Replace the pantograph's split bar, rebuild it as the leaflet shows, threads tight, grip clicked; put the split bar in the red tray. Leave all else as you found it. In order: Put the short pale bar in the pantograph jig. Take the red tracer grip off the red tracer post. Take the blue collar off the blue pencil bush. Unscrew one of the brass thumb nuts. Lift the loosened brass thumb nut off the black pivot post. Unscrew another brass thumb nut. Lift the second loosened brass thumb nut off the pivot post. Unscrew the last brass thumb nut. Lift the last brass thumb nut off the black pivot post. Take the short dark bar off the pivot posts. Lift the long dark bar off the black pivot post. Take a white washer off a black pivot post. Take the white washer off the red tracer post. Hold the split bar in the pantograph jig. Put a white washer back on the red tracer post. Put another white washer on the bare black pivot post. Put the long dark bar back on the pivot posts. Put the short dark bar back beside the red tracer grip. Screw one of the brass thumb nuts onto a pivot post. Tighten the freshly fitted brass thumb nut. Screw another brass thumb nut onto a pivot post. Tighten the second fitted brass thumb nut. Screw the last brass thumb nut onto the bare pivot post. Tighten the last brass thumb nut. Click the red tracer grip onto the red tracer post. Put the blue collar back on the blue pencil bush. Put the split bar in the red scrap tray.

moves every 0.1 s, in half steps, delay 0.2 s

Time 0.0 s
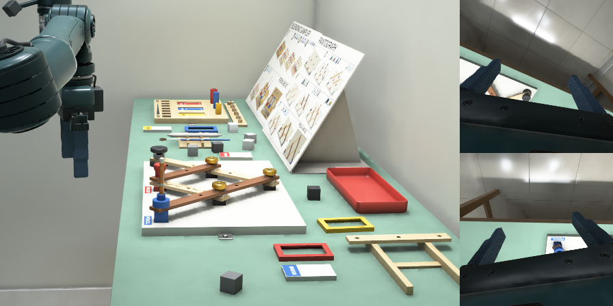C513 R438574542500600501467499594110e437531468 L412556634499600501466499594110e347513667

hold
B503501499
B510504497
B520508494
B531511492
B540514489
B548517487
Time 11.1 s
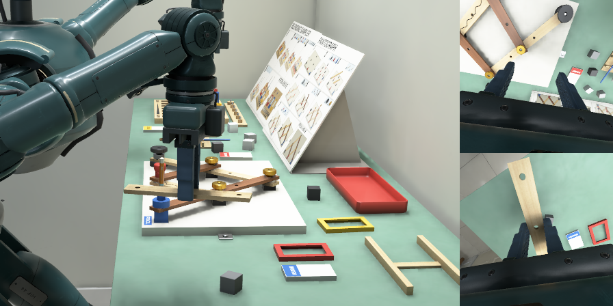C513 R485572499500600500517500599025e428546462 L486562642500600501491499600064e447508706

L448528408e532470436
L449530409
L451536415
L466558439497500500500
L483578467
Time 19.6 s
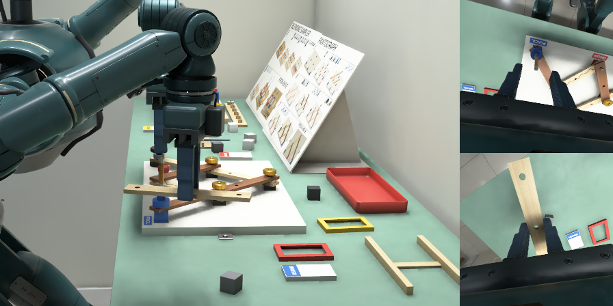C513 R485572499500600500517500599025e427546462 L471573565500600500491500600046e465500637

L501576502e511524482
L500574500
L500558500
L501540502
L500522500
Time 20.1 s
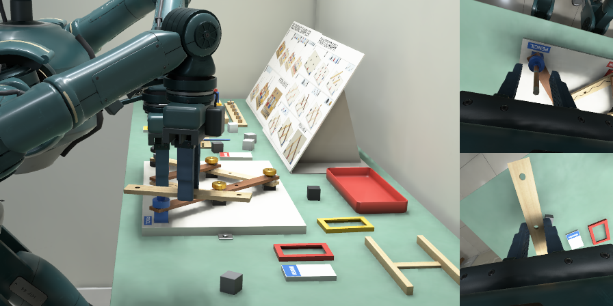C513 R485572499500600500517500599025e428547462 L471591565500600501491499600046e469506633

hold
hold
L500500500500500500478
hold
hold
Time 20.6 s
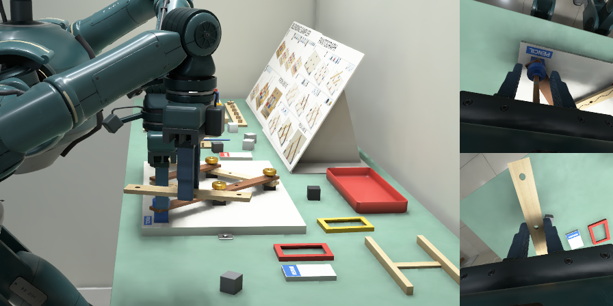C513 R485572499500600500517500599025e428547462 L471597565500600500491500600046e470508632

hold
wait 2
L500498500
L500484500
L500466500
L500444500
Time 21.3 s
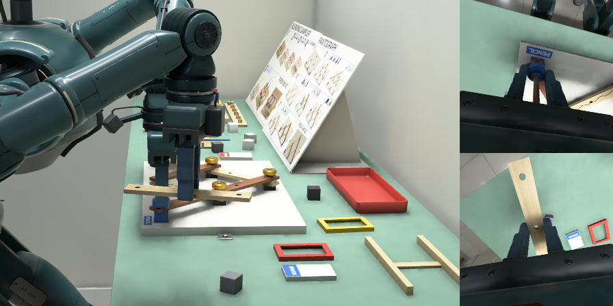C513 R485572499500600500517500599025e428547462 L471597565500600500491500600029e470508632

L500424500e485468516
L500414500e480466517
L500414503e480470517
L499434530e487474540
L498462565e493476566
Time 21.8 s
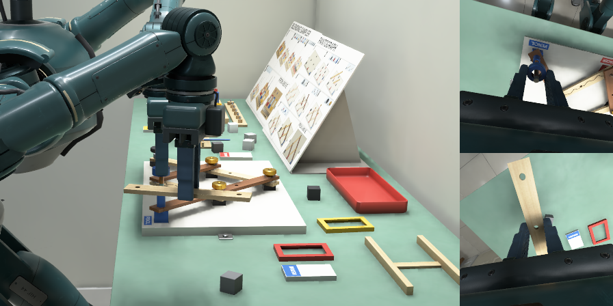C513 R485572499500600500517500599025e427546462 L471580565500600500491500600029e467502636

L497486592e496480588
L496500603e495488596
L496534582e501502572
L497572552e512516532
L498596525
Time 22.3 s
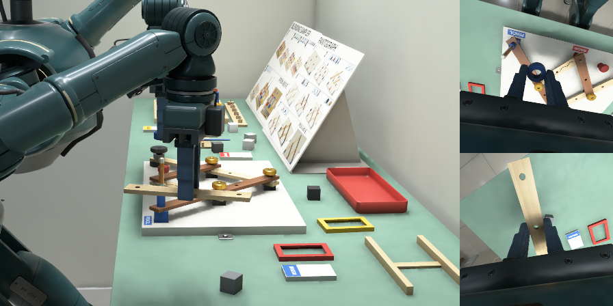C513 R485572499500600500517500599025e427546462 L470571583500600500491500600029e464496655

L499602508
L500596500
L500582500
L500556500e512518477
L500536500e504508483
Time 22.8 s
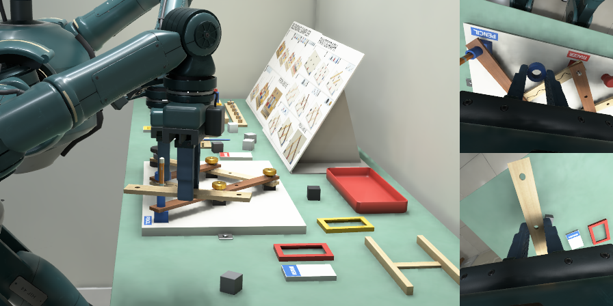C513 R485572499500600500517500599025e427546462 L470594590500600501491499600029e470503656

L500516500
hold
L500500500
hold
L500500500500500500510
L500500500500500500508
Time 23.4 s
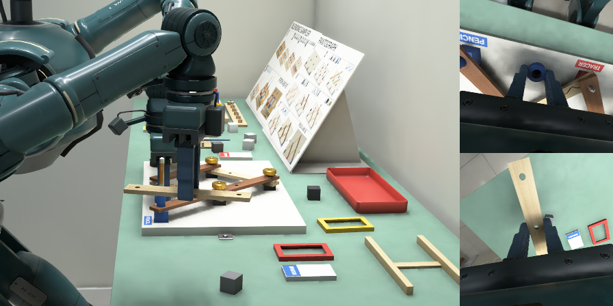C513 R485572499500600500517500599025e428547462 L470603590500600500491500600029e472506652

hold
hold
hold
L500486500
L500466500
L501454502500524500500
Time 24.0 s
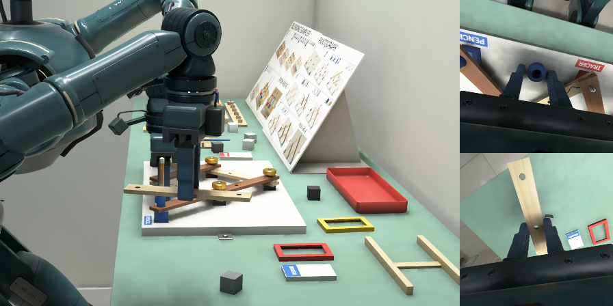C513 R485572499500600500517500599025e428547462 L470603590500600500491500600037e472506652

L503452500500554500500
L507460499500578500500e507510523
L512470498502594499500e511518519
L516480500502600499500e516526518
L518488500500600500500e516530515
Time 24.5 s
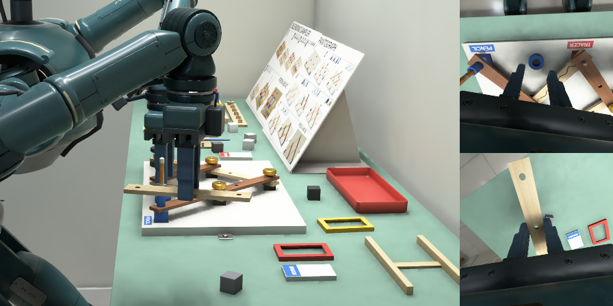C513 R485572499500600500517500599025e428546462 L470592590500600500526500597037e471506658

L521492500500602500500e516532515
L523496499500602500500e516534513
L523498499500600500500e515532508
L521500500499602498500e514532507
L521500500499602498500e512530508
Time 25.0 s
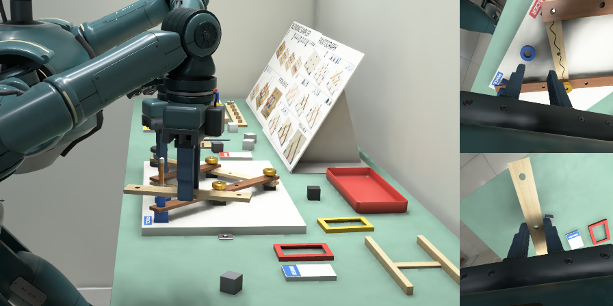C513 R485572499500600500517500599025e427547462 L476589590500600500594500535037e476514662

L521500500500602497500e510526505
L521500500502600499500e510526502
L521500500500602500500e510528502
L521500500500602500500e508526503
L521500500499602498500e507524502
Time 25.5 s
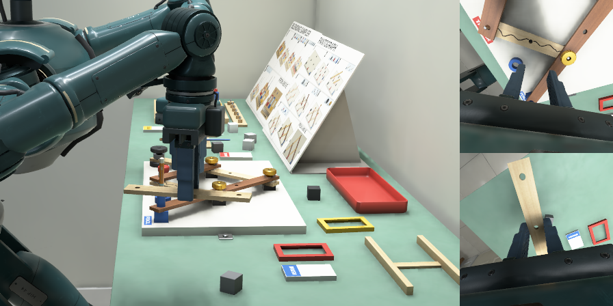C513 R485572499500600500517500599025e427546462 L481589590500600500583500445037e479522664

L520502499502602499500e507522499
L523500499502602499500e506520498
L523500499500600500500e506522498
L524500500500600500500e504518502
L527500501499600498500e504516499
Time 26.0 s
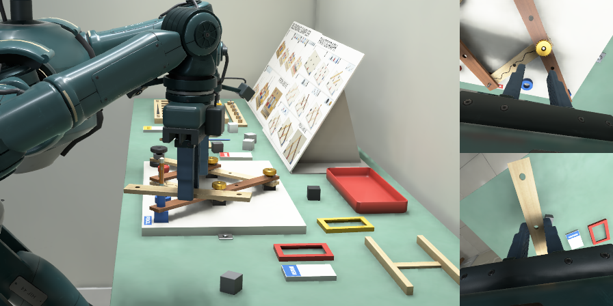C513 R485572499500600500517500599025e427546462 L487589590500600500502500400037e481529664

L527500501499596498500e505518496
L524502500500576500500e503512497
L517500499502552499500
L510500499502528499500
L503500500500510500500
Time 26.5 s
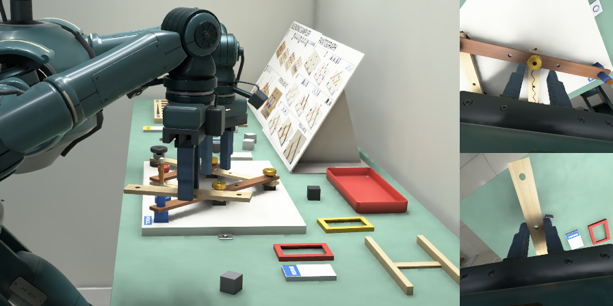C513 R485572499500600500517500599025e427546462 L494589590499600500426500433037e482533664

hold
hold
L500518500
L500536500
L498540501
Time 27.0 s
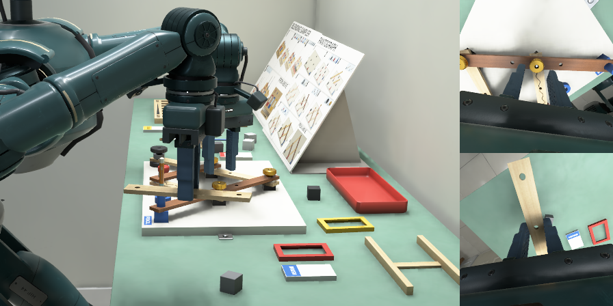C513 R485572499500600500517500599025e427546462 L495589590500600501418500443037e482534663

L498532501
L500520500
hold
hold
hold
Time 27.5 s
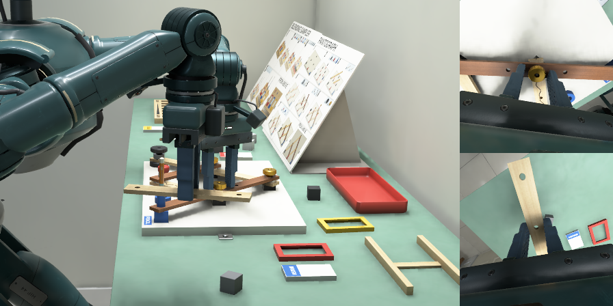C513 R485572499500600500517500599025e427546462 L495597590500600501418500443037e483538663

L500500500500454500475
L500500500500406500500e497484500
L500500500500388500500
L500498500502386499500
L500498500500388500500
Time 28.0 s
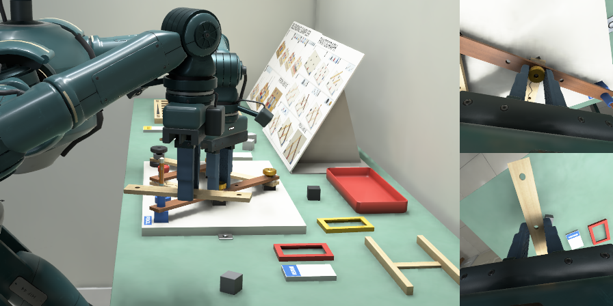C513 R485572499500600500517500599025e427546462 L495597590499600501450500413025e483537663

L501498502500388500500e497482500
L501498502502388499500
L501498502502386499500
L501498502502386499500e497484497
L501498502501386502500
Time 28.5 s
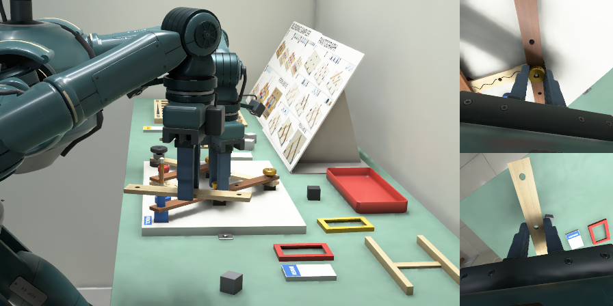C513 R485572499500600500517500599025e428546462 L495597590500600500551500414024e482534663

L501498502501386502500e496482495
L500498500502386499500
L498498501502388499500
L498498501501388502500e495478494
L498498501501386502500
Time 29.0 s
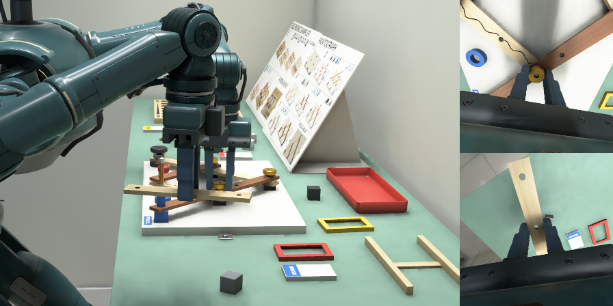C513 R485572499500600500517500599025e427547462 L495597589500600501600500502024e482530662

L500498500501386502500
L500498500500386500500e495480494
L498498501500388500500
L498498501500388500500e492474491
L498498501501388502500
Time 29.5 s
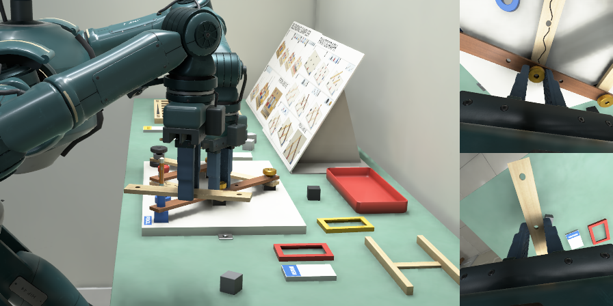C513 R485572499500600500517500599025e428546462 L495597590500600500547500588024e480525661

L500498500501388502500e491474489
L500498500500386500500
L500498500500386500500
L500498500500388500500e487470485
L499498498500388500500
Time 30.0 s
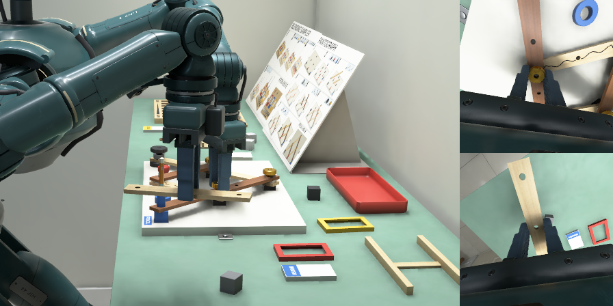C513 R485572499500600500517500599025e427546462 L495597590500600501446499584024e478518658

L499496498500396500500
L500498500500432500500
hold
hold
hold
